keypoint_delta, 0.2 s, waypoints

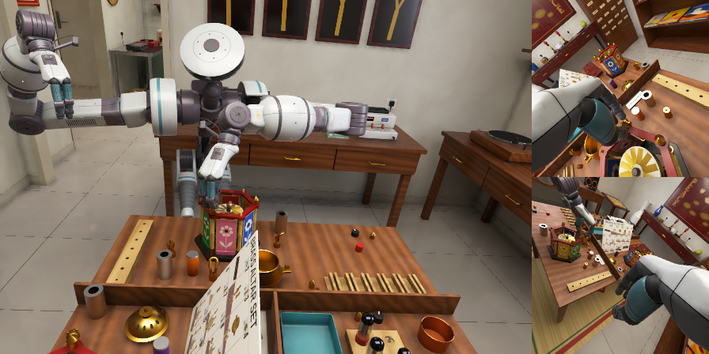R -584 321 998, 0 100 0, 58 0 -81, 24, tips 21 35 153, 30 80 155, 6 81 154. L -117 515 861, 1 100 1, 25 -1 97, 14, tips 22 -40 153, 30 -75 155, 5 -74 155. Base. Camera 1475, 4 44 90, 100 -8 0

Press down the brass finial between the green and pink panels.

R500500500t501499500i500500500m500500500 L500500500498500493502500507t500497500i500505500m500505500 B500500500
